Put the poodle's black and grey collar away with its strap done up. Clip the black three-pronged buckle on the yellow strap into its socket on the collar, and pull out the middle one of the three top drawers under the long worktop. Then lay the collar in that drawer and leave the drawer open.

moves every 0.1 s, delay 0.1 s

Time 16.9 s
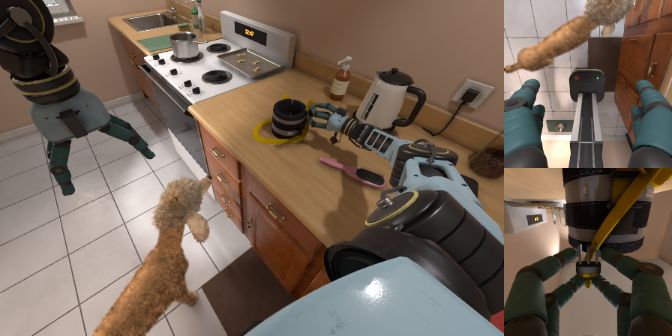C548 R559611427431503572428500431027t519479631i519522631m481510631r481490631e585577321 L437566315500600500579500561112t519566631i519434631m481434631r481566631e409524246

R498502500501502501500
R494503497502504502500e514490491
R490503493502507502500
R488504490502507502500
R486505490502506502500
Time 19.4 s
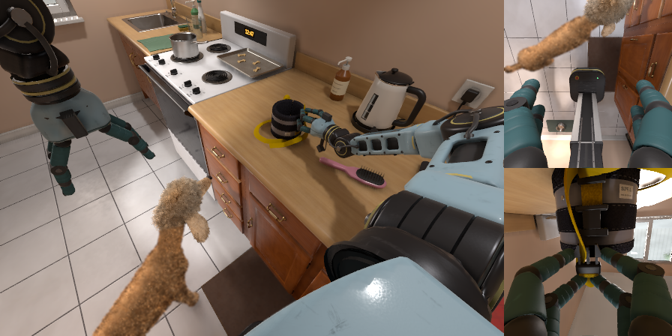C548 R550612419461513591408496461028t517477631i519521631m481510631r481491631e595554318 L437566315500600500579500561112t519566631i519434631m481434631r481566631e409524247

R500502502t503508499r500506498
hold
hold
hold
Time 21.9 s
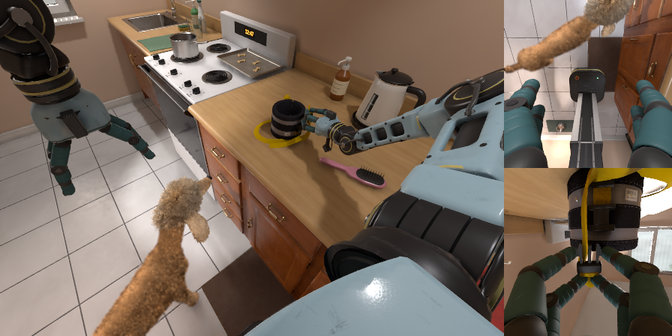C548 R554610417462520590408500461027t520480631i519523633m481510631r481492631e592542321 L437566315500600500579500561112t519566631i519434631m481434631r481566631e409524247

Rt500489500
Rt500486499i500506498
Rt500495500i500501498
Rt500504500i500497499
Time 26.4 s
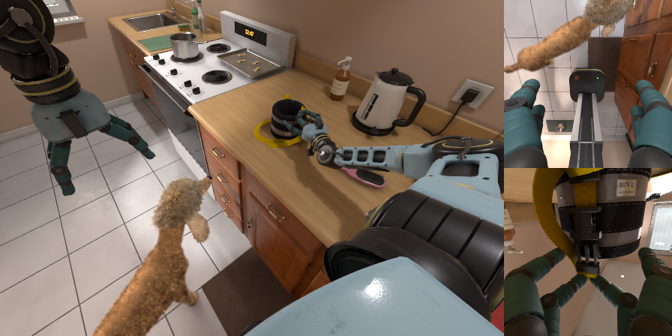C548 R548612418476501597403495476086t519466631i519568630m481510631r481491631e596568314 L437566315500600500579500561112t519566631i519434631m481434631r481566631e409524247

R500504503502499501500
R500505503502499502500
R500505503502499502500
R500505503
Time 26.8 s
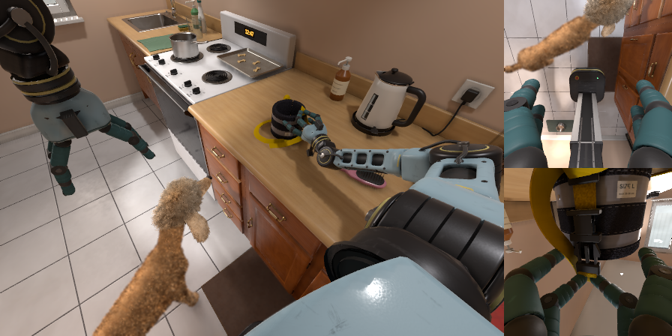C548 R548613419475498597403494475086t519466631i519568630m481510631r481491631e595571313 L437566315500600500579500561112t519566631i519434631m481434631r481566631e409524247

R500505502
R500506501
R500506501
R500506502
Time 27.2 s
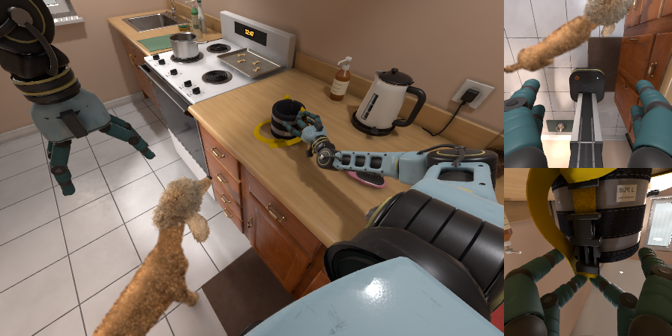C548 R548614419475497597404494475086t519466631i519568630m481510631r481491631e595572313 L437566315500600500579500561112t519566631i519434631m481434631r481566631e409524247

Rr500506498
R500505502m500495498r500508496
Rm500492497r500511495
Rm500490496r500513494
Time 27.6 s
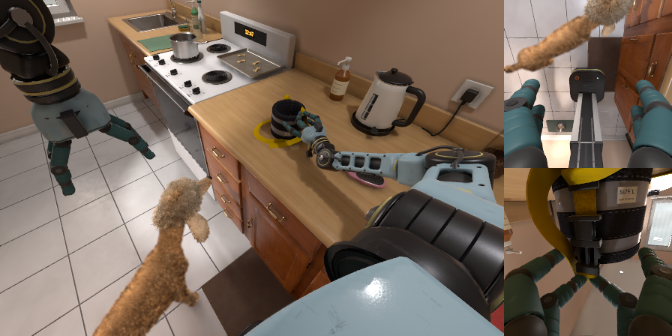C548 R548614419475497597403494475086t519466631i519568630m481509631r481491631e595573313 L437566315500600501579500561112t519566631i519434631m481434631r481566631e409524247

Rm500487495r500514493
Rr500515493
R500502502m500486494
R500500502
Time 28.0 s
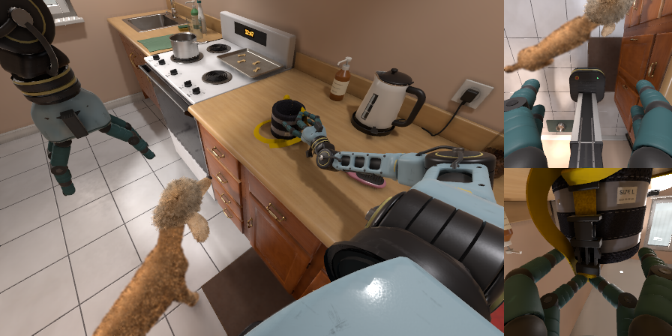C548 R548614419475497597403494475086t519466631i519568630m481508631r481491631e595573313 L437566315500600501579500561112t519566631i519434631m481434631r481566631e409524247

R501500501500498499500
R501501501500496500500m500497499r500503499
R502503501r500505498
R501505501m500498499r500507497
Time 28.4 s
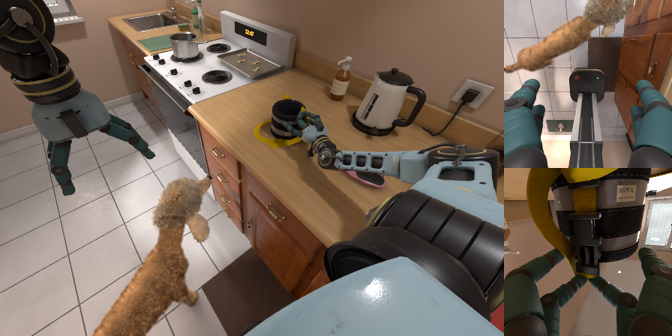C548 R548614419472497596404494471086t519466631i519568630m481509631r481491631e595571313 L437566315500600500579500561112t519566631i519434631m481434631r481566631e409524247

R501506502m500497499r500509496
R500505502r500511495
Rr500513494
Rm500497499r500514493
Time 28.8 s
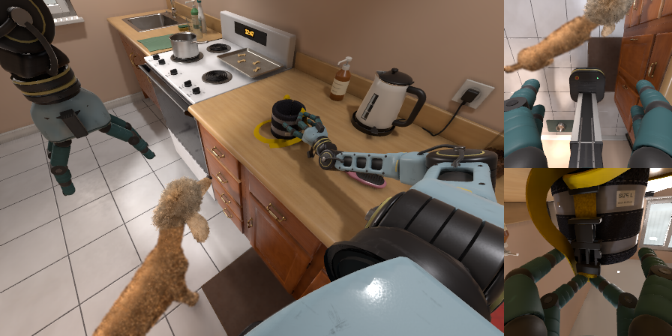C548 R549615419471497596404494471086t519466631i519568630m481509631r481492631e595572313 L437566315500600500579500561112t519566631i519434631m481434631r481566631e409524247

hold
Rr500513493
hold
R500502502500499500500
R501502502499497499500r500511494
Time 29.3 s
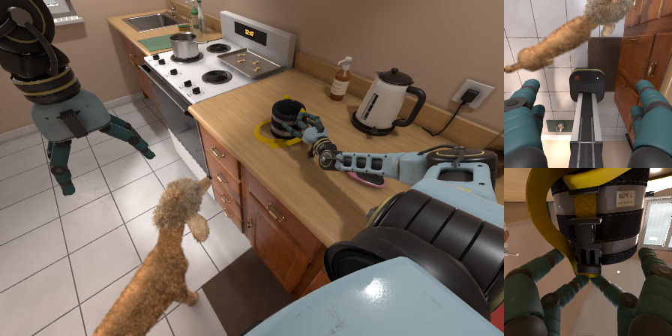C548 R549615419471497596404494471086t519466631i519568630m481511632r481494630e595572313 L437566315500600500579500561112t519566631i519434631m481434631r481566631e409524247

R501502502499494499500
R502503502497489499500
R502504502496484498500r500510494
R503504502493483497500
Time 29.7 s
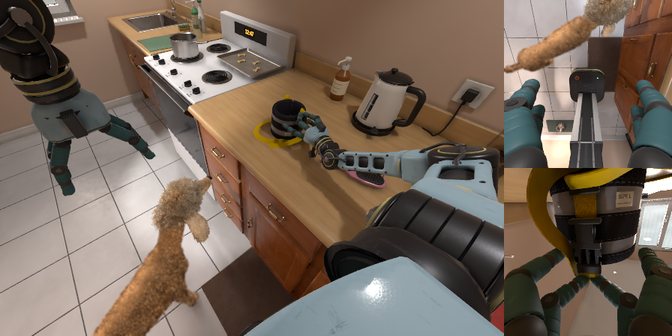C548 R549615419463499593407494463086t519466631i519568630m481511632r481494630e595569314 L437566315500600500579500561112t519566631i519434631m481434631r481566631e409524247

R503506501491485495500r500509495
R503507501488489494500
R503509501488493493500
R502511501488496493500
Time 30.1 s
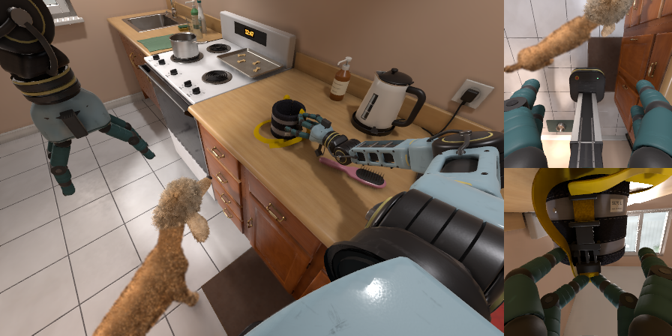C548 R549616419448511585415494448086t519466631i519568630m481511632r481494630e596562316 L437566315500600501579500561112t519566631i519434631m481434631r481566631e408524247

R501513501490499494500r500508496
R501514502491500495500m500491496
R500515502m500489496r500508497
R500509503496500498500m500493497r500507497
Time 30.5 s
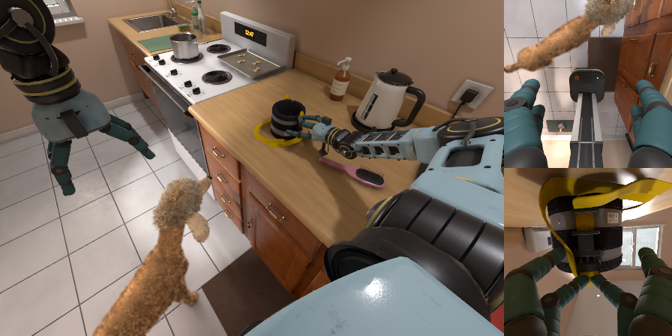C548 R550619418448523582415494447086t519466631i519568630m481511632r481494630e596559317 L437566315500600500579500561112t519566631i519434631m481434631r481566631e409524247

R500504502m500495498r500506498
R500501501m500491496
R500499502m500487495r500506499
Rm500491497r500505499
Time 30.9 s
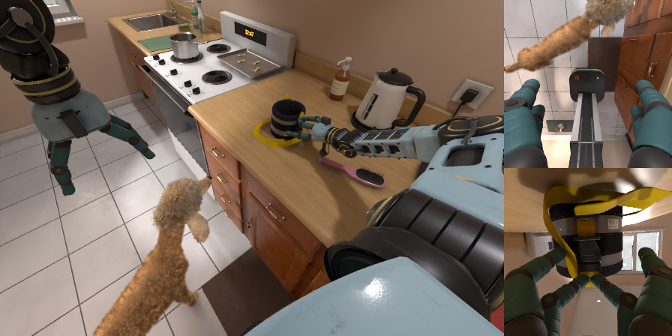C548 R550620418448526581415494448086t519466631i519568630m481511632r481494630e595558317 L437566315500600500579500561112t519566631i519434631m481434631r481566631e409524247

R499501502m500494498
R500503502m500496498r500502499
Rr500501499
Rr500500499
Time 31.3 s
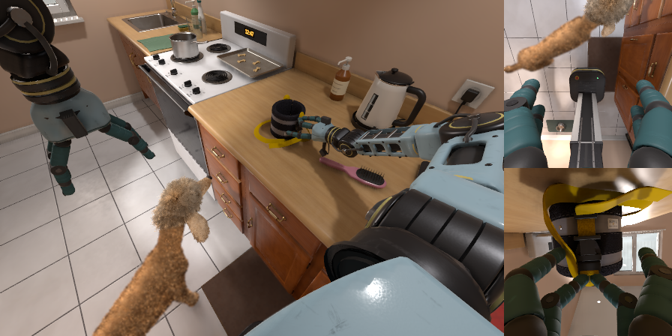C548 R550620418448526581415494448086t519466631i519568630m481511632r481494631e596558317 L437566315500600500579500561112t519566631i519434631m481434631r481566631e409524247

hold
hold
Rt500507500i500491501m500514500r500483501
R500501503t500510500i500486501
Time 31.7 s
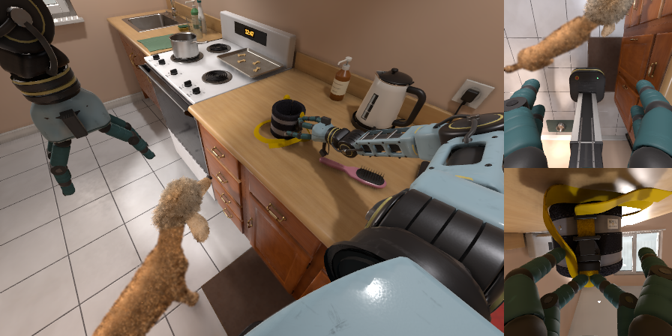C548 R550620418448526581415494448086t519466631i519568630m481510631r481493630e596558317 L437566315500600500579500561112t519566631i519434631m481434631r481566631e409524247

Rt500505500i500487501
Rt500505500i500489500
Ri500489500
Ri500489500
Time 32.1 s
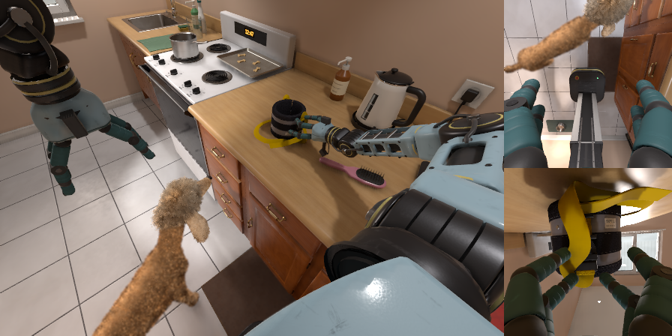C548 R549619418448526581415494448063t519474631i519553631m481524631r481478631e596558317 L437566315500600500579500561112t519566631i519434631m481434631r481566631e409524247

Ri500489500
R501502502i500489500
Ri500489500
Ri500489500
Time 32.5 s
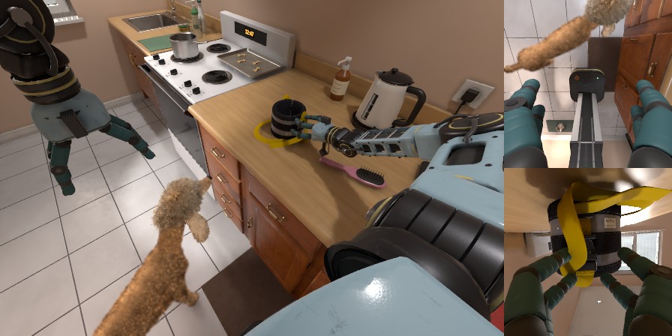C548 R549619418448526581415494448049t519475631i519540632m481524631r481478631e596558317 L437566315500600500579500561112t519566631i519434631m481434631r481566631e409524247

Ri500488500
Ri500488500
Rt500508498i500492498m500488497r500510497
Rt500517495i500481494m500475491r500523492
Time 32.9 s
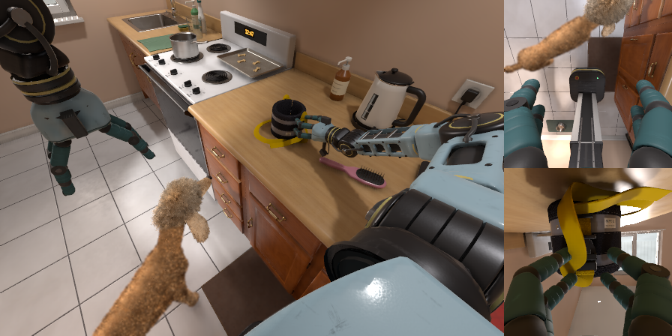C548 R550619418448526581415494448038t519475631i519529632m481524631r481478631e596557317 L437566315500600500579500561112t519566631i519434631m481434631r481566631e409524247

Rt500518494i500481493m500474490r500525490
Rt500510497i500489496m500486495r500514495
R500501502t500501501i500501501m500497500r500503500
R501500501t500494503i500511503m500507504r500493504
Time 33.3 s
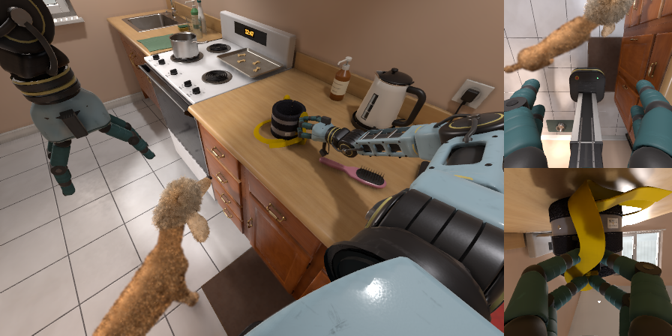C548 R550620418448526581415494448010t519489627i519516628m481508627r481492627e595558317 L437566315500600500579500561112t519566631i519434631m481434631r481566631e408524246

R503498497t500495503r500494504
R509493485i500509502m500505502
R512489473499501502500t500491501i500501501m500512501r500488501
R506491461497505506500t500491501i500499501
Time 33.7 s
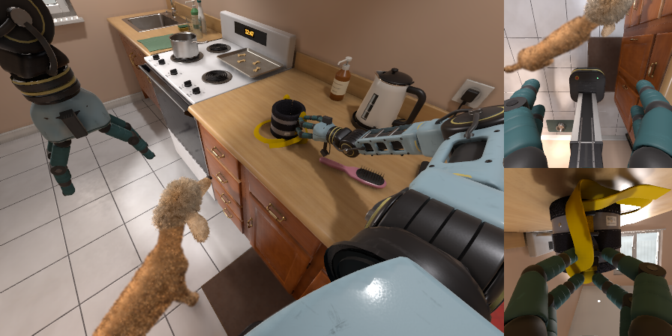C548 R550618416448526581415494447024t519485631i519525630m481514630r481487631e595553318 L437566315500600500579500561112t519566631i519434631m481434631r481566631e408524246

R494496455495510510500r500491500
R483503453493514513500
R476506455492516515500
R473508456492516515500
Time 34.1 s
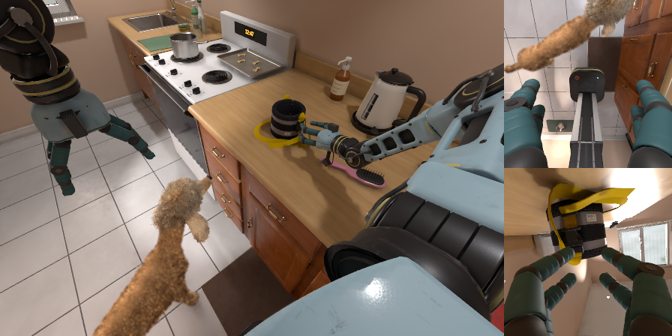C548 R549616399455525586411481459032t519476632i519524631m481524631r481477631e593537319 L437566315500600500579500561112t519566631i519434631m481434631r481566631e409524247

R472509456492515515500
R471509456492515515500
R471509457492515516500
R471508458492515516500
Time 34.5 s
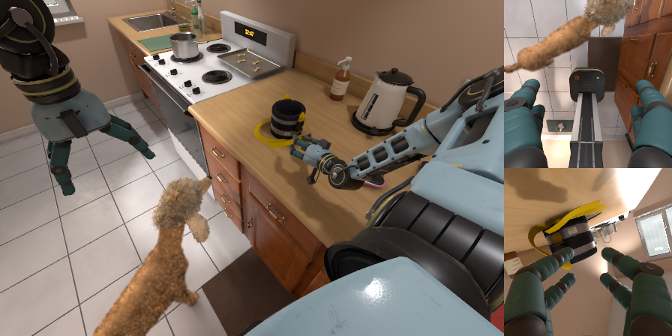C548 R539618383467526591410462479032t519476632i519524631m481524631r481476631e594540318 L437566315500600500579500561112t519566631i519434631m481434631r481566631e409524247

R471508458492515516500
R471508458492515515500
R471507458492515515500
R471507458492515516500
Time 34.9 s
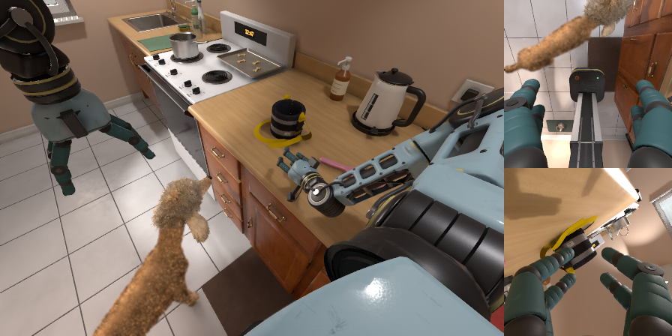C548 R529620368480530593417444500032t519476632i519524631m481524631r481476631e596554317 L437566315500600500579500561112t519566631i519434631m481434631r481566631e409524247

R471507458492515516500
R471508458492515516500e491574480
R471508458492515515500
R472508458492515515500
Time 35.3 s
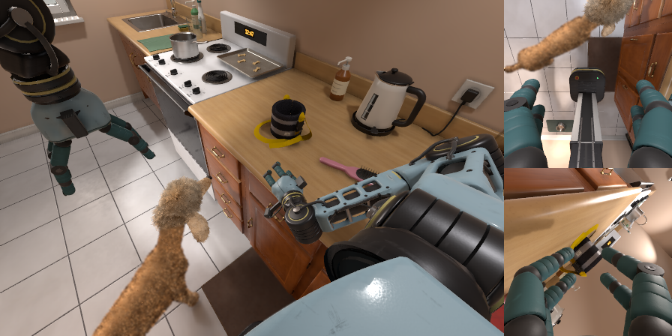C548 R521622355489535593429432517032t519476632i519524631m481524631r481476631e595570314 L437566315500600500579500561112t519566631i519434631m481434631r481566631e409524247

R474509460493515515500
R477514466493516516500
R482520472493516516500
R489528481492515516500
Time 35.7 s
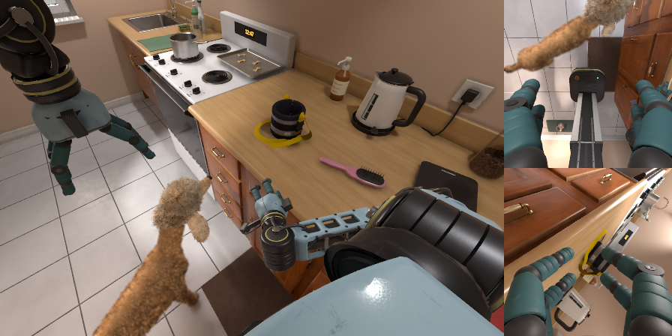C548 R512625341500542591447423536032t519476632i519524631m481524631r481476631e587594304 L437566315500600500579500561112t519566631i519434631m481434631r481566631e409524247

R496536489492515515500
R503544498492515515500
R508550505492515515500e495509486
R512554510492515516500e499505489
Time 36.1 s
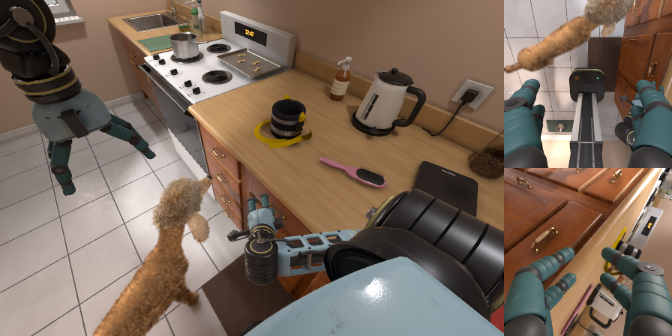C548 R510639335509552585473419552032t519476632i519524631m481524631r481476631e581604294 L437566315500600500579500561112t519566631i519434631m481434631r481566631e409524247

R513556512491515516500e499504490
R514556512491515516500e499505490
R513552511492514514500
R511542509494511512500
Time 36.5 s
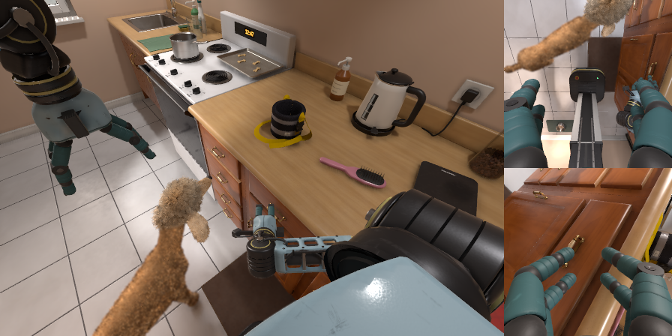C548 R513656338513560579496421561032t519476632i519524631m481524631r481476631e581605292 L437566315500600500579500561112t519566631i519434631m481434631r481566631e409524247

R508530506495508508500
R504517504497504505500
hold
hold
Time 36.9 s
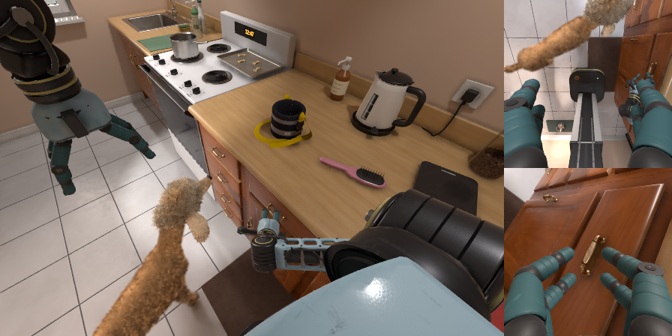C548 R516667340514566573512425565032t519476632i519524631m481524631r481476631e581607290 L437566315500600500579500561112t519566631i519434631m481434631r481566631e409524247

hold
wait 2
R500500501
hold
hold
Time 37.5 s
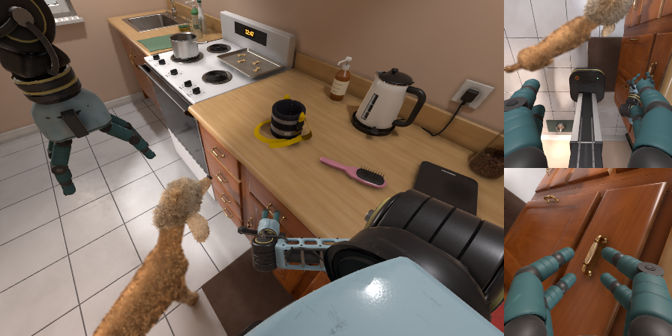C548 R516668341514567573512426566032t519476632i519524631m481524631r481476631e581607290 L437566315500600500579500561112t519566631i519434631m481434631r481566631e409524247

hold
R502505505t500501499i500499499m500499500r500501500
R504510511t500508497i500488496m500490497r500511497
R506518520t500503500i500497500m500497500r500503500
R508524526t500509497i500486496m500487496r500513496
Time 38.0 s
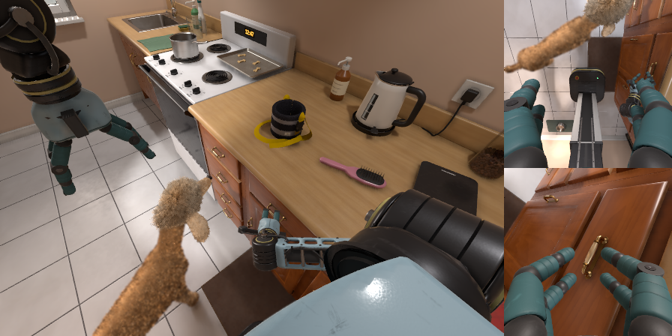C548 R517669342514567573512426566023t519480630i519519630m481520630r481481630e580607290 L437566315500600500579500561112t519566631i519434631m481434631r481566631e409524247

R507525527t500498501i500502501m500502501r500498501
R506522523t500498501i500503501
R504516518r500494502
R503513513
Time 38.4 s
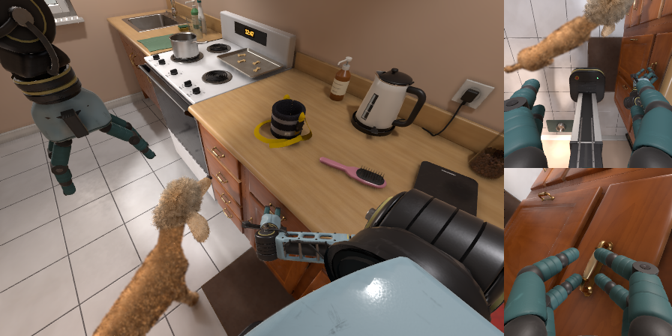C548 R519676350514567573512425565020t519481630i519517630m481518630r481483630e578607292 L437566315500600500579500561112t519566631i519434631m481434631r481566631e409524247

R502508509m500501501
hold
Rm500504502 L501501503
Rm500505502
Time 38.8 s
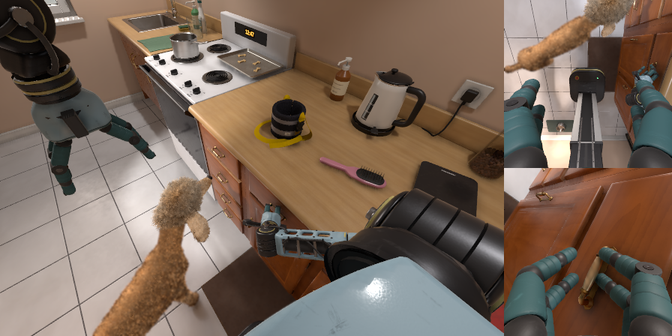C548 R520679353514566573512425565025t519479631i519521631m481517630r481480631e577608293 L437566316500600501579500561112t519566631i519434631m481434631r481566631e409524247

Rm500506502
Rt500505500i500501500m500500502r500504500
Rm500499502
Rt500505500m500498501r500504500
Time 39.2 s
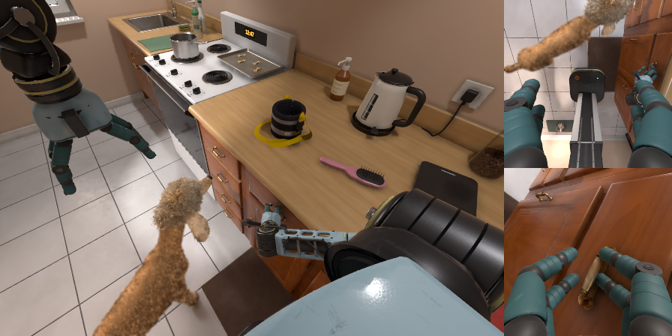C548 R520679353514566573512425565023t519483631i519521631m481515630r481482631e577608293 L437566316500600501579500561112t519566631i519434631m481434631r481566631e409524247

Rt500505500m500497501r500504500
Rt500505500m500497501r500504501
Rt500505500i500501501m500497501r500504500
Rt500505500m500496501r500505500
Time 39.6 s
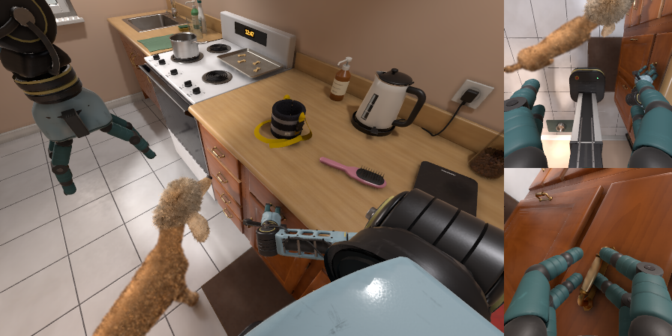C548 R520679354513567573512425565018t519488631i519522630m481512631r481486631e577608293 L437566316500600501579500561112t519566631i519434631m481434631r481566631e409524247

Rt500505500m500495500r500505500
Rt500505500m500495500r500505500
Rt500505500m500495500r500505500
Rr500505500
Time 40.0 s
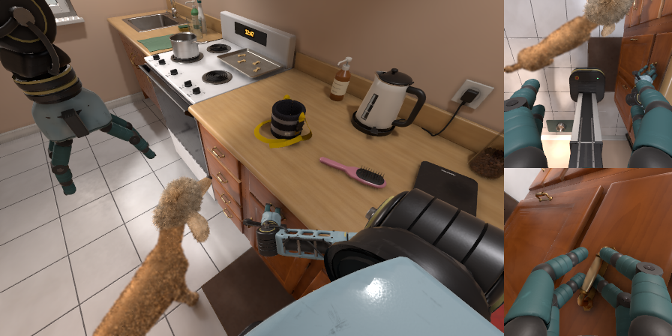C548 R520679354513567573512425565012t519493631i519522631m481507631r481491631e577608293 L437566316500600501579500561112t519566631i519434631m481434631r481566631e409524247

Rt500503499i500496499m500495498r500504498
Rt500504497i500492498m500492495r500508496
hold
Rm500493496
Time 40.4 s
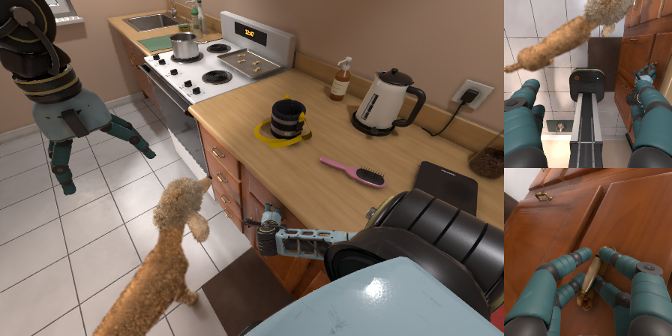C548 R520679354513566574512425565006t519498629i519521630m481505631r481493631e577608293 L437566316500600501579500561112t519566631i519434631m481434631r481566631e409524247

hold
Rr500506497
hold
Rm500494497
R498503498r500505497
R494503495
R484503488e488507497
R473503480i500492498m500493496r500505497e481511494
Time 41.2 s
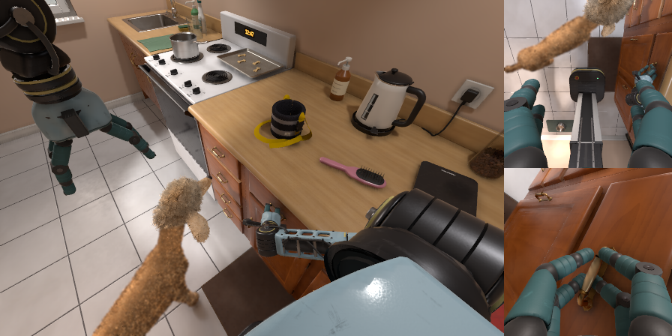C548 R519679353514566574513425565005t519500628i519521630m481506631r481493630e577608293 L437566316500600500579500561112t519566631i519434631m481434631r481566631e409524247

R462503471t500501500i500490497m500490495r500506497e473516490
R454502466t500502500i500488497m500488494r500507497e467519486
R452502464t500502499i500487496m500487493r500508496e463518484
R451502463t500503499i500486496m500486493e461517483 L500501503
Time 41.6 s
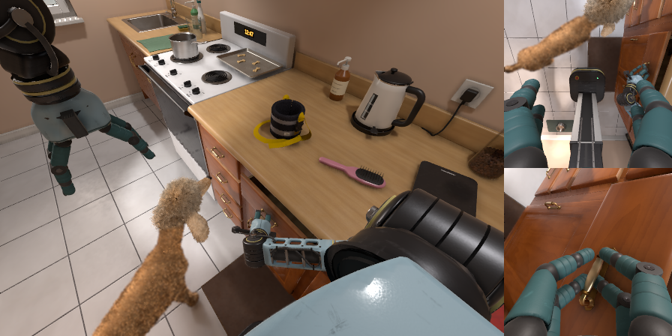C548 R507679344514566574513425565004t519501628i519521630m481507631r481495629e567614289 L436566315500600500579500561112t519566631i519434631m481434631r481566631e409524247

R451503463t500503498i500485495m500486492r500509495e458515483
R451503463i500484495m500485492r500510494e457513483
R451503463t500502498i500483494m500485491r500511493e455510483 L500501502
R451503464t500502499i500482494m500485491
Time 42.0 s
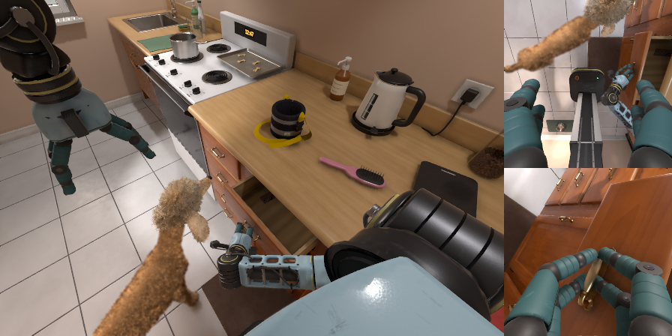C548 R490679332513566574513425564000t519504626i519520630m481506630r481495629e553618283 L437566316500600500579500561112t519566631i519434631m481434631r481566631e409524247

R452503464t500502499i500481493m500484490r500512492
R452503464t500503499i500480493m500485490
R452503464t500503498i500479492m500484489r500513491
R454503465i500478492m500485489r500514490
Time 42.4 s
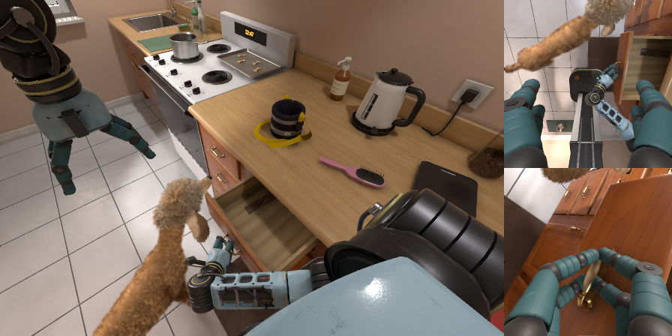C548 R474679320513565575513424564000t519506625i519519629m481504629r481495628e538619277 L437566316500600500579500561112t519566631i519434631m481434631r481566631e409524247

R462503471t500498501i500487496m500493494r500505495
R472503479t500491504i500497500m500504500r500495500e466493494
R485503488t500491505i500499501m500506501r500494502e478494500
Rt500497502i500492499m500498498r500501499e487496502
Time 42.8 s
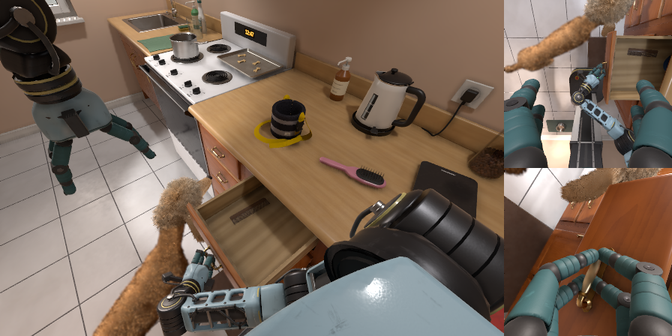C548 R463679311513565575513424564000t519503626i519519629m481505628r481493627e528618274 L437566316500600501579500561112t519566631i519434631m481434631r481566631e409524248

Rt500511494i500475490m500480487r500518489
R499502501t500516490i500469485m500473482r500525484
Ri500469485m500474482
Rt500507495i500470485m500476483r500523485
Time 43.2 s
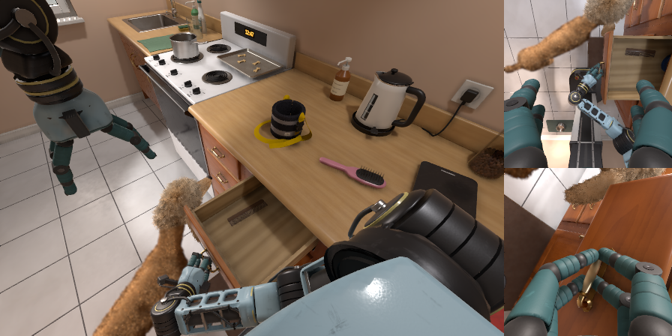C548 R461679309513566574513425564000t519507625i519518629m481505627r481493626e526617275 L437567316500600500579500561112t519566631i519434631m481434631r481566631e409524247

Rt500501499i500479492m500485490r500516491
Rt500497501i500485495m500491494r500510494
Rt500490503i500491497m500500498r500501498
Rt500477506i500503501m500519503r500483503
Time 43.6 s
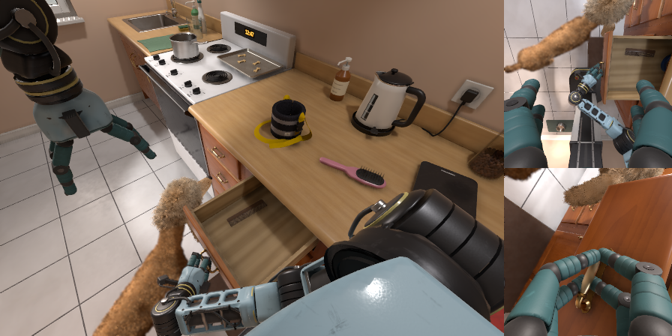C548 R461679309512565575513424564000t519505625i519518629m481504627r481493627e526617275 L437567316500600500579500561112t519566631i519434631m481434631r481566631e409524247

Rt500468506i500513502m500532504r500470504
R501503500t500471504i500514503m500532504r500471504
Ri500513502m500522502r500482502
Ri500506501m500517502r500494501
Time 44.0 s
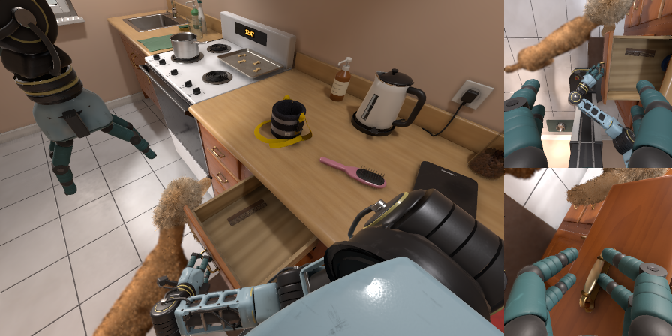C548 R461680309513566574512425565034t519476631i519527630m481522630r481471630e526617274 L437566316500600500579500561112t519566631i519434631m481434631r481566631e410524247

Ri500501500m500512501
Rr500502500
R501500502
Rr500502500
